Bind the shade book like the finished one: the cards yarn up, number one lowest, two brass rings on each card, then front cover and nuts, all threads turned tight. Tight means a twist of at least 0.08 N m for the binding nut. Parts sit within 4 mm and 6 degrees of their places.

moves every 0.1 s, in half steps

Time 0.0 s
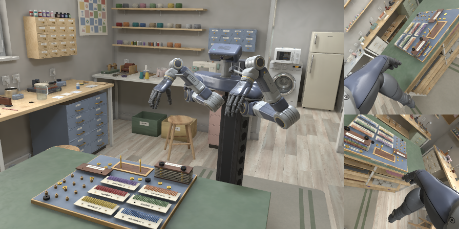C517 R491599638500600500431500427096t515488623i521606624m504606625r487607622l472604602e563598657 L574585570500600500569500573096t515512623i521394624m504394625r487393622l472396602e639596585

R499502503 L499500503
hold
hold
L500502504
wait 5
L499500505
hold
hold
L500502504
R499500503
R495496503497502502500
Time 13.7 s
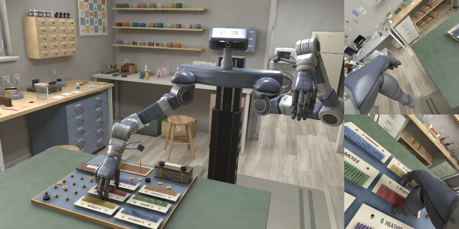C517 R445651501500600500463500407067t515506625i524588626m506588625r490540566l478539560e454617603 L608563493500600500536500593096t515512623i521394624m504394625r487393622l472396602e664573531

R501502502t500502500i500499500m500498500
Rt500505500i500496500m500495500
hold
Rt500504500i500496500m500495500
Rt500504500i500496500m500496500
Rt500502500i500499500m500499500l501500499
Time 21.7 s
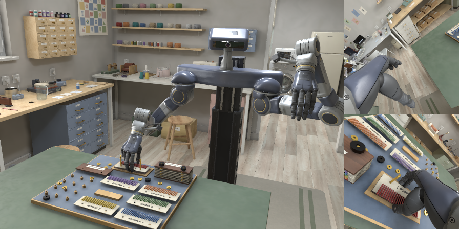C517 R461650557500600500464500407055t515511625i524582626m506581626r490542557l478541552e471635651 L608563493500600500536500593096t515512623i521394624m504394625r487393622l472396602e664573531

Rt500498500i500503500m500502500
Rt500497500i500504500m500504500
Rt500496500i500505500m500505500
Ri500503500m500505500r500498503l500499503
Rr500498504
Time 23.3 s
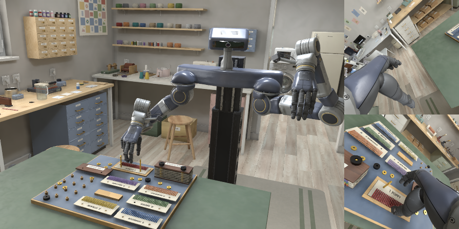C517 R461636557500600500464500407066t515506625i524588626m506588625r490540566l478539559e464630647 L608563493500600500536500593096t515512623i521394624m504394625r487393622l472396602e664573531

R501456502
R501480502
R499496503
hold
hold
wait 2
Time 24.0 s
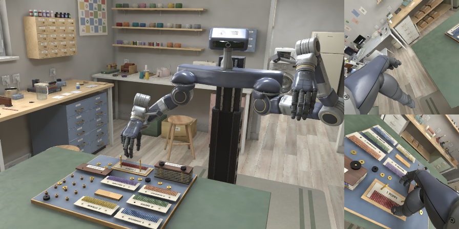C517 R461632557500600500464500407066t515506625i524588626m506588625r490540566l478539559e460626645 L608563493500600500536500593096t515512623i521394624m504394625r487393622l472396602e664573531

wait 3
Rt500499500i500501500
Rt500495500i498505500m499488496
Rt500489500i495509500m499466480
Rt500485499i495514499m500460462
Rt500491499i494513498m501471459
Rt500492498i495508498
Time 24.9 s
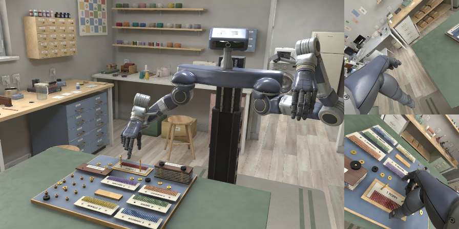C517 R461632557500600500464500407067t515492624i518603625m505546590r490540566l478539559e460626645 L608563493500600500536500593096t515512623i521394624m504394625r487393622l472396602e664573531

hold
Rm500499494
Rm500500495
Rt500499500
hold
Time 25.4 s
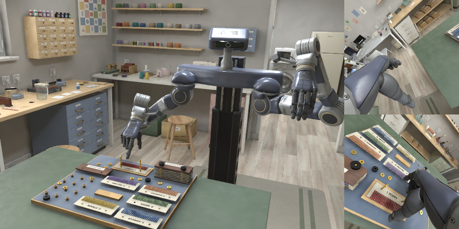C517 R461632557500600500464500407072t515488623i515606624m506544575r490540566l478539559e460626645 L608563493500600500536500593096t515512623i521394624m504394625r487393622l472396602e664573531

hold
hold
R504508488500488500500t500514502i500492502e492492495
R509514476500474500500t500517500i500488502e489490490
R510516471500466500500t500515498i500488501
R514516468500462500500t500510492i500488495
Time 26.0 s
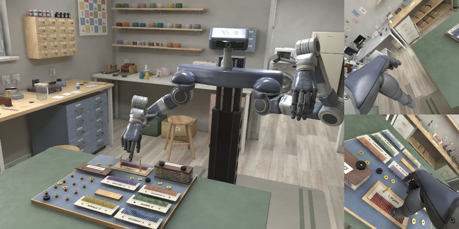C517 R463634552500600500480500402051t515503623i515594626m506544574r490540566l478539559e459625643 L608563493500600500536500593096t515512623i521394624m504394625r487393622l472396602e664573531

R513514467500462500500t501512484i500489489
R513514467497462499500i501488483
R511516468497462499500t500512490i501490487
R512516469500462500500t500511496i501490493
R514518468500462500500t501510498i501490498
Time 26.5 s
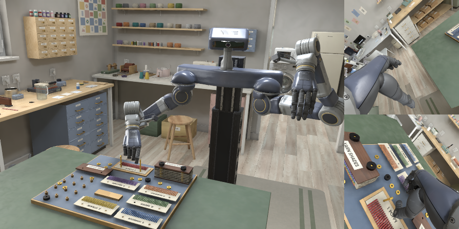C517 R466638543500600500517500401024t516520607i516575608m506544574r490540566l478539559e456624636 L608563493500600500536500593096t515512623i521394624m504394625r487393622l472396602e664573531

R513520467500464500500t501502499i501495499
R511526468498464501500t500499500i500495500e488488465
R512532469498464501500i500498500
R510540478499472498500t500501500i500498500
R506542487499484498500t500500499
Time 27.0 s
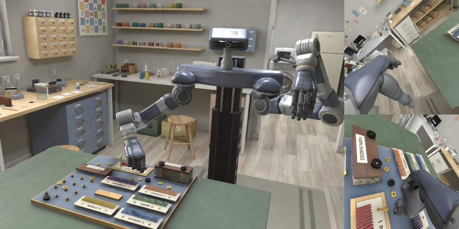C517 R469646534500600500548500412018t517523607i517568608m506544574r490540566l478539559e454623627 L608563493500600500536500593096t515512623i521394624m504394625r487393622l472396602e664573531

R504528495500492500500t500503499i500496499m500500498r500500499l501501499
Rt500503500i500499500m500499500r500500501l501500500
Rt500502500i500498499m500500499r500500499
Ri500501500m500500501r500500501l500500501
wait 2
R498500501
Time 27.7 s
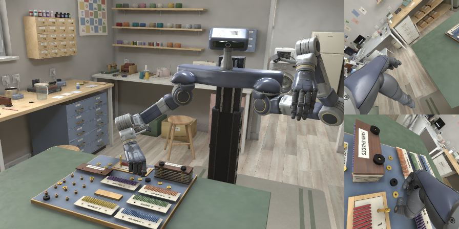C517 R469649533500600500551500414014t517526606i517567607m506543574r490540567l479539560e455624627 L608563493500600500536500593096t515512623i521394624m504394625r487393622l472396602e664573531

hold
hold
hold
R505516504
R510530505
R509530507
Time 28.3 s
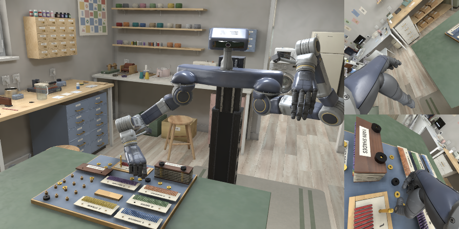C517 R470652533500600500551500414014t517526606i517567607m506543574r490540567l479539560e456626627 L608563493500600500536500593096t515512623i521394624m504394625r487393622l472396602e664573531

R503524505
R501522502
R500520500
hold
Rt501500501
